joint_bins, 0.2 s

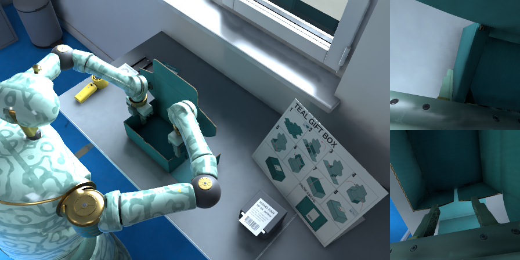R joints 105 38 -92 102 121 -106 6, 536 -164 104, 0 0 -100, 100 2 0, 62. L joints 99 25 -98 94 112 -96 99, 535 92 31, -1 0 -100, 1 -100 0, 9. Torso joints 178. Base. Camera 57 -707 1261, 40 41 -82, 71 -70 0

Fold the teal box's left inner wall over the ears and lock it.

128 128 128 128 128 128 128 145 126 128 128 126 126 130 127 18 128 128 128 128
